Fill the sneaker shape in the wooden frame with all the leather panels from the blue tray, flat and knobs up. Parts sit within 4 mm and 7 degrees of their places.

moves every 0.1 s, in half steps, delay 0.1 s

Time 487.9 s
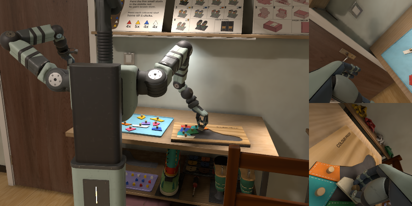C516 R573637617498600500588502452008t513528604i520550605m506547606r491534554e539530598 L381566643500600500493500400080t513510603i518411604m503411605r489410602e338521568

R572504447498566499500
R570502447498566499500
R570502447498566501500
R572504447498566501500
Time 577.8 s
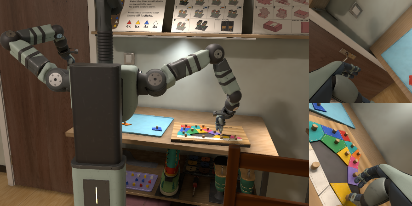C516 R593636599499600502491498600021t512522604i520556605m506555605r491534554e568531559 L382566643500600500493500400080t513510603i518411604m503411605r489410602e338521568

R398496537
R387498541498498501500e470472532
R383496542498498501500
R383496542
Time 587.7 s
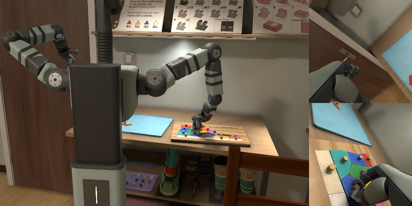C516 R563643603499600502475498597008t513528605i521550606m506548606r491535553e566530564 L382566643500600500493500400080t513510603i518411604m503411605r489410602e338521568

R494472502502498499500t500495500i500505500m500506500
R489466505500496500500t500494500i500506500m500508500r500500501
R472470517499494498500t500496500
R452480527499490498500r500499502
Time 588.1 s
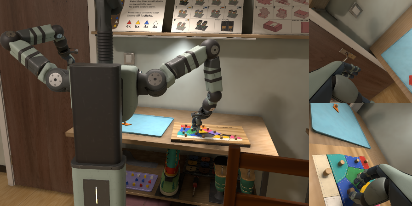C516 R563638603499600503474497597015t513525605i520553605m506552606r491535553e563525564 L382566643500600500493500400080t513510603i518411604m503411605r489410602e338521568

R433490539500486500500
R413496552500484500500i499500500
R399498560500482500500e473498550
R390498563500480500500
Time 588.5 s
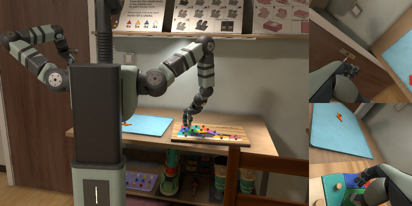C516 R548635613499600502465498594023t513522605i520557606m506557606r491534555e558522571 L382566643500600500493500400080t513510603i518411604m503411605r489410602e338521568

R379498562500478500500
R374498559499478498500
R369498557499480498500
R365498552500480500500
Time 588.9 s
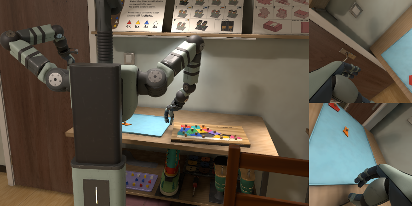C516 R526635625499600501452498588023t513522605i520557606m506557606r491534555e548522586 L382566643500600500493500400080t513510603i518411604m503411605r489410602e338521568

R363498544500480500500
R361498538500480500500
R363498531500480500500
R366498526502480499500
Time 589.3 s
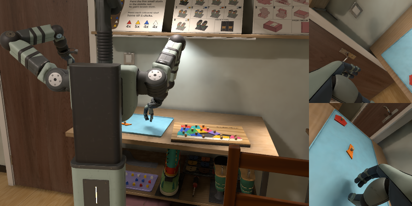C516 R492635638500600501438499578023t513522605i520557606m506557606r491534555e527523600 L381566644500600500493500400080t513510603i518411604m503411605r489410602e338521568

R368498521502480499500
R372498518500480500500
R379500514500480500500
R384500510500480500500
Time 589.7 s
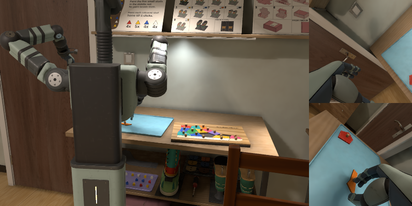C516 R462635644500600501426500568023t513522605i520557606m506557606r491534555e505525606 L381566643500600500493500400080t513510603i518411604m503411605r489410602e338521568

R389498507501480502500
R397498504501480502500e445528506
R406498501500482500500e463534509
R415498501500484500500e476538511
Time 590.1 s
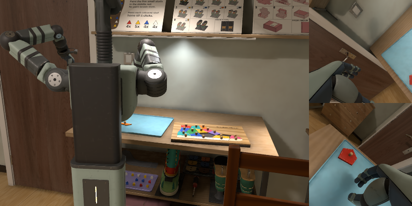C516 R437635646500600500417500556023t513522605i520557606m506557606r491534555e491530608 L381566643500600500493500400080t513510603i518411604m503411605r489410602e338521568

R423498501501484502500e483542513
R432498502501484502500e483544513
R442498501500488500500e477536507
R452498500502490499500e478528503
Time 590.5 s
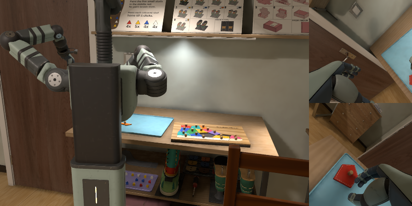C516 R419635647500600500411500545023t513522605i520557606m506557606r491534555e486538610 L381566643500600500493500400080t513510603i518411604m503411605r489410602e338521568

R460500500502490499500e487530504
R468502499501492502500e494532506
R479508500e493528504
R487512500500498500500e492524502
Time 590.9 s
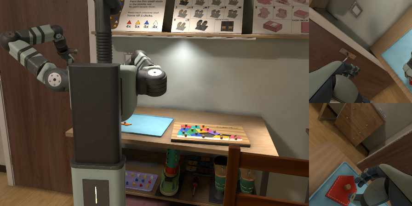C516 R410635647500600500408500539023t513522605i520557606m506557606r491534555e483544611 L381566643500600500493500400080t513510603i518411604m503411605r489410602e338521568

R495512497e495522504
R499508496e496512501
R501504498
hold
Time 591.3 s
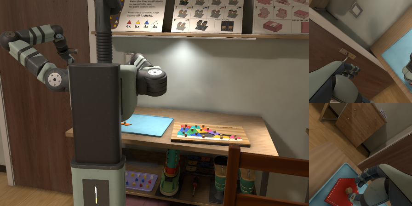C516 R408638647500600500408500538023t513522605i520557606m506557606r491534555e482548612 L381566643500600500493500400080t513510603i518411604m503411605r489410602e338521568

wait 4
R504498499
hold
R503498497
hold
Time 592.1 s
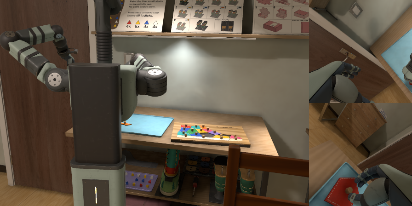C516 R408638647500600500408500538023t513522605i520557606m506557606r491534555e482548612 L381566643500600500493500400080t513510603i518411604m503411605r489410602e338521568

hold
R501506498
R500514500
R500522500
R501524498
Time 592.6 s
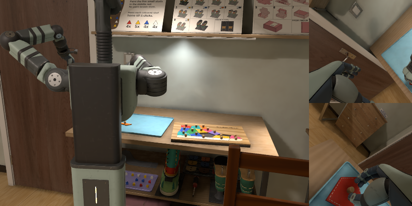C516 R408641648500600500408500538023t513522605i520557606m506557606r491534555e481549612 L381566643500600500493500400080t513510603i518411604m503411605r489410602e338521568

R501520498
R501512498e503520503
R501506498
hold
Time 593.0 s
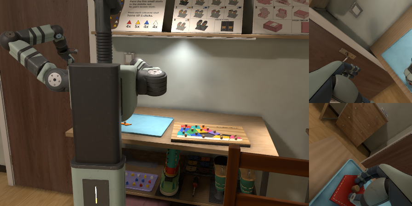C516 R408645647500600500407500538023t513522605i520557606m506557606r491534555e481553612 L381567643500600500493500400080t513510603i518411604m503411605r489410602e338521568

hold
Rt500503500i500498500m499497500
Rt500506500i500494500m499494500
Rm500494500
Rt500505500i500494500m500494500
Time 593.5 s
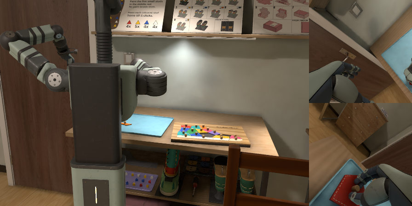C516 R408645648500600500408500538018t513524605i520555606m505555606r491534555e481554612 L381566643500600500493500400080t513510603i518411604m503411605r489410602e338521568

Rt500505500i500494500m500494500
Rt500505500i500494500m500494500
Rt500500499i500493499m500493499
Rt500504499i500497499m500498499
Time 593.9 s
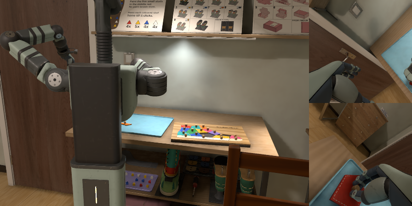C516 R408645648500600500408500538007t513528605i520548606m505548606r491534555e481554612 L381566643500600500493500400080t513510603i518411604m503411605r489410602e338521568

Rr500500499
R503492497
R501484498m500499499r500501498
R502474499
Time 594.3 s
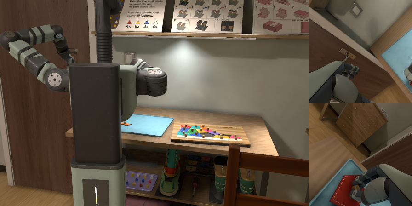C516 R408644647500600500408500538007t512528605i520547606m505547606r491534555e481553612 L381566643500600500493500400080t513510603i518411604m503411605r489410602e338521568

R502468499
R501478498
hold
hold
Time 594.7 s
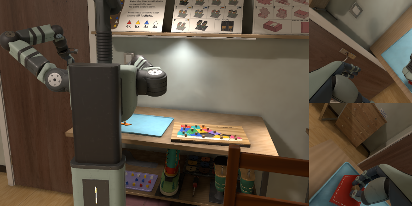C516 R408639648500600500408500538007t512528605i521548606m505547606r491535553e482549612 L381566643500600500493500400080t513510603i518411604m503411605r489410602e338521568

hold
R501490498
R503482497
R508472498
R515466495500506500500
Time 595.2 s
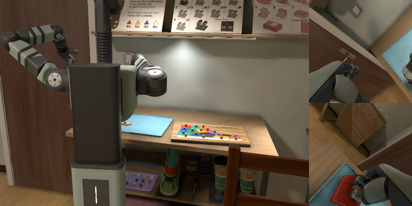C516 R408638647500600500408500538007t512528605i521548606m505547606r491535553e482548612 L381566644500600500493500400080t513510603i518411604m503411605r489410602e338521568

R533470492500518500500
R553480490500528500500
R578490487500538500500
R595496483500546500500e563472502
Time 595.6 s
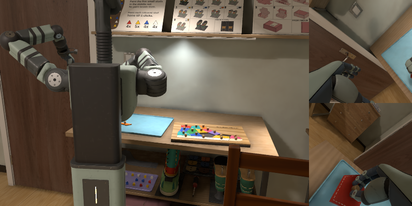C516 R417632646500600500415500552007t512528605i521548606m505547606r491535553e488541612 L381566643500600500493500400080t513510603i518411604m503411605r489410602e338521568

R607498480500552500500e565476499
R611498479500554500500
R613500480499556498500
R615500480499556498500
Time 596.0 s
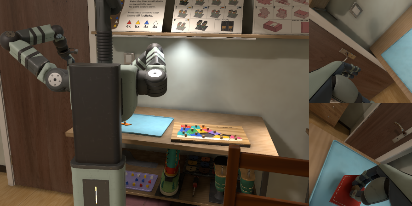C516 R437632643499600500437500578007t512528605i521548606m505547606r491535553e502534611 L381566643500600500493500400080t513510603i518411604m503411605r489410602e338521568

R617500479501556498500
R619498478500556500500e536486489
R621498480500558500500e539488490
R623500477499558498500
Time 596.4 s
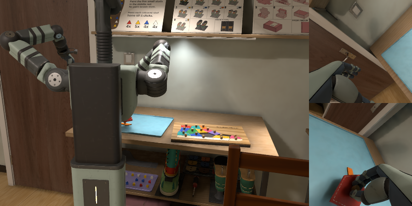C516 R465632638499600500480500598007t512528605i521548606m505547606r491535553e511530608 L381566643500600500493500400080t513510603i518411604m503411605r489410602e338521568

R624500475499556498500
R625500472499556498500
R627498472500558500500
R627498470500558500500e547496483
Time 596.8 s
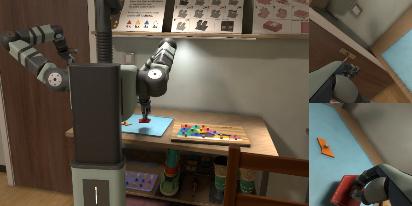C516 R492632632499600500523500597007t512528605i521548606m505547606r491535553e519527605 L381566643500600500493500400080t513510603i518411604m503411605r489410602e338521568

R628500467499556498500e552500480
R627500463499556498500e558500476
R624500462500556500500
R624500460500556500500
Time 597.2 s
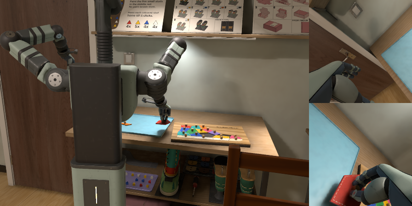C516 R520632625499600501561500579007t512528605i521548606m505547606r491535553e531526600 L381566643500600500493500400080t513510603i518411604m503411605r489410602e338521568

R621500459499556498500
R619498457498556499500
R614498457498556501500e567506444
R612500457500556500500e562510443
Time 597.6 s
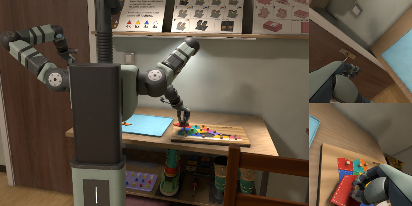C516 R547632616499600500589501546007t512528605i521548606m505547606r491535553e546525591 L381566643500600500493500400080t513510603i518411604m503411605r489410602e338521568

R609500458499556498500e551512449
R603502460499552498500e541512456
R586510467500544500500e531516470
R570518475500536500500e524522482
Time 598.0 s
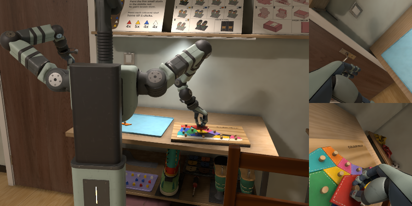C516 R567632608499600500599501512007t512528605i521548606m505547606r491535553e558528578 L382566643500600500493500400080t513510603i518411604m503411605r489410602e338521568

R545524482499526498500e515526500
R524526489499514498500e507524510
R509522495500506500500
R502514499
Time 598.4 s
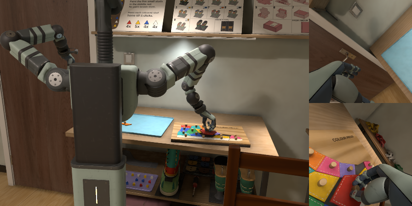C516 R579638603499600500600501491007t512528605i521548606m505547606r491535553e562533576 L382566644500600500493500400080t513510603i518411604m503411605r489410602e338521568

hold
hold
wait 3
R497498497
hold
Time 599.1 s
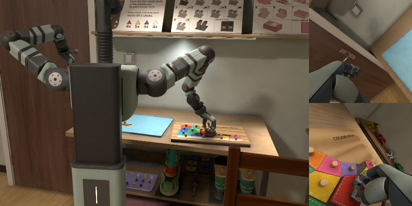C516 R579639604499600500600501491007t512528605i521548606m505547606r491535553e562534577 L382566643500600500493500400080t513510603i518411604m503411605r489410602e338521568

hold
hold
R499504498
R498508499502502499500
R498508499
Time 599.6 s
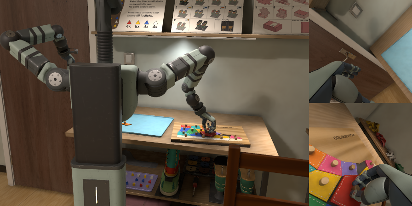C516 R578640603499600500600501491007t512528605i521548606m505547606r491535553e562534578 L382566643500600500493500400080t513510603i518411604m503411605r489410602e338521568

R499506498
R499506498
R499506498
hold
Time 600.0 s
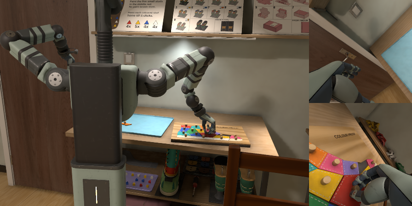C516 R578642603500600501600501490007t512528605i520547606m505547605r491535553e562536579 L382566643500600500493500400080t513510603i518411604m503411605r489410602e338521568

R499504498
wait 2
R499498498500500500500
R499494498499500498500
R498494499
